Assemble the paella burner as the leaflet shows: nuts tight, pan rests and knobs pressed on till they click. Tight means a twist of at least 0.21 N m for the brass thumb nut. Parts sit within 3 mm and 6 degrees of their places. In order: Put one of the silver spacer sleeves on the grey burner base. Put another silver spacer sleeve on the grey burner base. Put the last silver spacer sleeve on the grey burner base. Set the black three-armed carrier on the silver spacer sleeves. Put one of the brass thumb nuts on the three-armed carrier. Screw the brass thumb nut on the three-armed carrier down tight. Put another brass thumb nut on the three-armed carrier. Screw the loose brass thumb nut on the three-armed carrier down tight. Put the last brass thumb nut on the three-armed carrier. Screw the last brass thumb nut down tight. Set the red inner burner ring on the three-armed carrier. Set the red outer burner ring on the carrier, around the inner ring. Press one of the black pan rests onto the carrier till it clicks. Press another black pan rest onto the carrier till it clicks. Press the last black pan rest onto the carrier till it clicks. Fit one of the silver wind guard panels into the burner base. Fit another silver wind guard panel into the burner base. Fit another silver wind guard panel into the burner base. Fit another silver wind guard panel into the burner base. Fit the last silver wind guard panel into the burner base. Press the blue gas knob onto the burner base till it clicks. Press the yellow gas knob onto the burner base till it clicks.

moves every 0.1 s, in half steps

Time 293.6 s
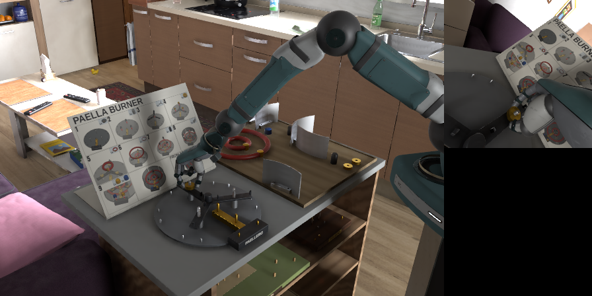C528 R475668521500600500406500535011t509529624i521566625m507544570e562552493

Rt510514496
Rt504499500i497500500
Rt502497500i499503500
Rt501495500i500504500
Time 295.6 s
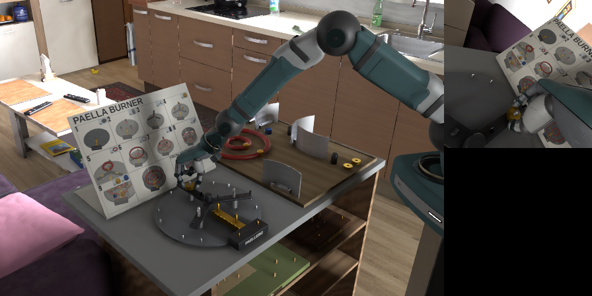C528 R475668521500600500406500535012t511528624i519567625m507544570e562552493

Ri498486496
Rt502498500i497501500
Rt501495500i499504500
Rt499495500i501504500
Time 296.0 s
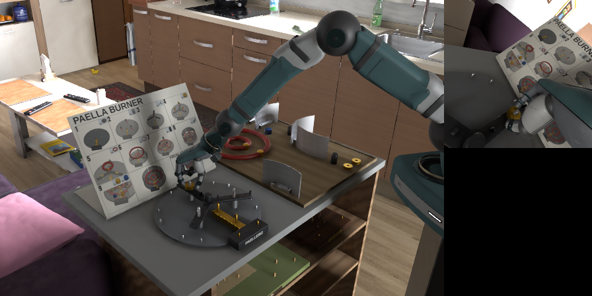C528 R476668521500600500406500535016t515526624i515569625m507544570e562552493

Rt494497500i506502500
Rt487502500i512498500
Rt484506500i515494500
Rt488509500i512492500
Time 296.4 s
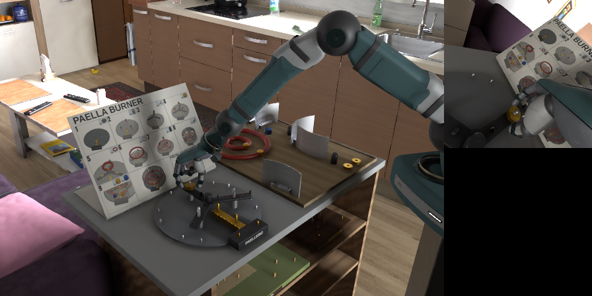C528 R476668521500600500406500535016t503526624i527569625m507544570e562552493

Rt497510499i504491499
Rt506512499i496488498
Rt510514498i492486496
Rt511508499i493490497
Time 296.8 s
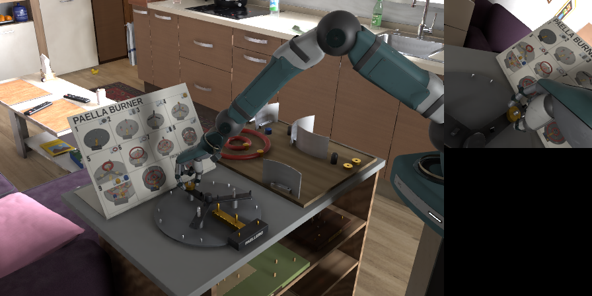C528 R476668521500600500406500535003t500535624i530560625m507544570e562552493

Rt511508499
Rt512508499i494490497
Rt512509498i493490496
Rt513510497i493490496
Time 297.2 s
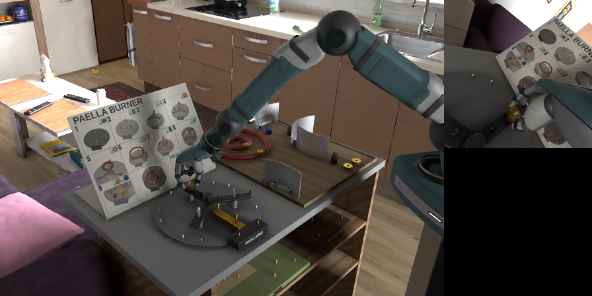C528 R475668521500600500406500535007t503532624i527563626m507544570e562552493

Rt513511496i493489495
Rt513512496i494488496
Ri494487496
Rt510514496
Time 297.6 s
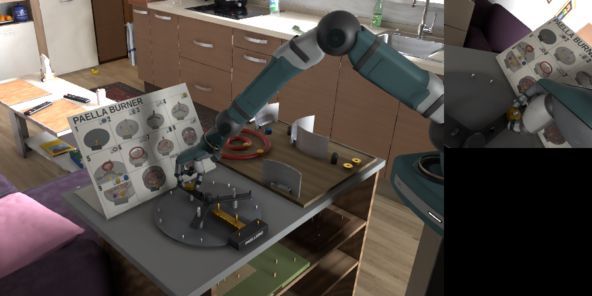C528 R475668521500600500406500535012t512528624i518567626m507544570e562552493

Rt503499499i496501499
Rt502496499i499503499
Rt501495499i500504499
Rt497497500i504503500
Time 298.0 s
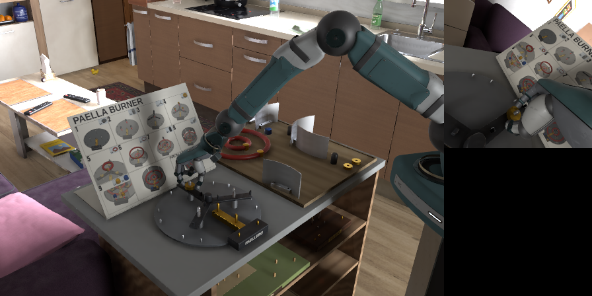C528 R476668521500600500406500535018t515525624i515570625m507544570e562552493

Rt490500500i510500500
Rt484505500i514495500
Rt485508500i514492500
Rt492509500i507492500
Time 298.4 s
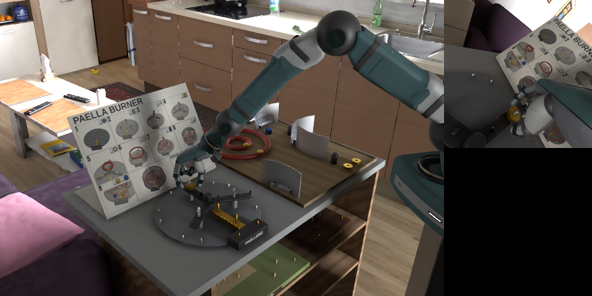C528 R476668521500600500406500535013t500527624i530567625m507544570e562552493

Rt502511500i499490499
Rt509514499i493487497
Rt511513498i493486496
Rt512508499i494490497
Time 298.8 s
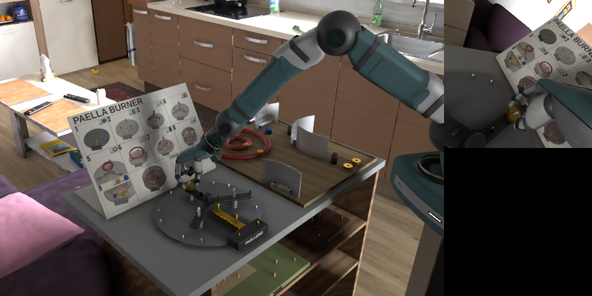C528 R476668521500600500406500535002t500535624i530561625m507544570e562552493

Ri493490497
Rt513508498i493490496
Rt513509497i493490495
Rt513510496i493489495
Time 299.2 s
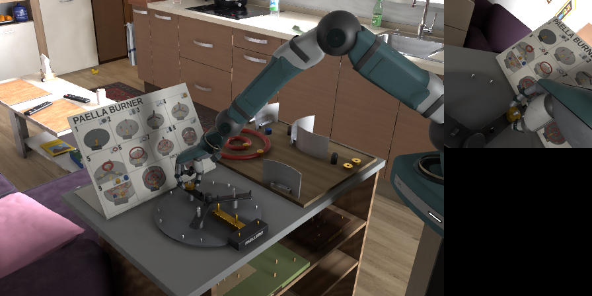C528 R475668521500600500406500535008t504531624i526564625m507544570e562552493

Rt513511496i493488495
Rt512513496i494487496
Ri496487496
Rt508515495i498486496
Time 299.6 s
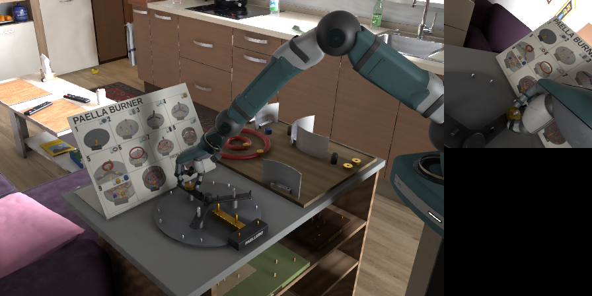C528 R475668521500600500406500535012t513528624i517567625m507544570e562552493

Rt502497500i498502500
Rt501495500i499505500
Rt498495500i501504500
Rt492498500i507501500
